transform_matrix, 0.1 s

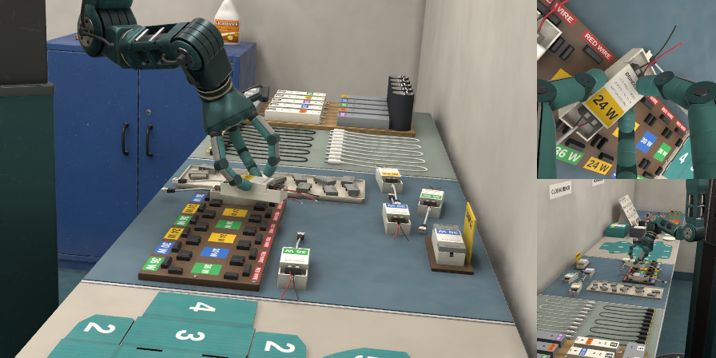R 235 -258 94, 33 -41 -85, -38 -88 28, 37, tips 0 -30 152, 17 10 148, -26 15 152. Base. Camera -401 -1351 462, 49 82 -28, 86 -50 5
matrix: 0.864 -0.380 0.330 0.235 -0.233 -0.883 -0.407 -0.258 0.447 0.275 -0.851 0.094; gripper: 0.037; thumb: 0.000 -0.030 0.152; index: 0.017 0.010 0.148; middle: -0.026 0.015 0.152
base: 0.000 0.000 0.000

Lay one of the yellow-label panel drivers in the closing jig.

matrix: 0.889 -0.231 0.396 0.228 -0.093 -0.937 -0.337 -0.223 0.449 0.263 -0.854 0.079; gripper: 0.022; thumb: 0.000 -0.021 0.149; index: 0.016 0.010 0.148; middle: -0.015 0.009 0.149
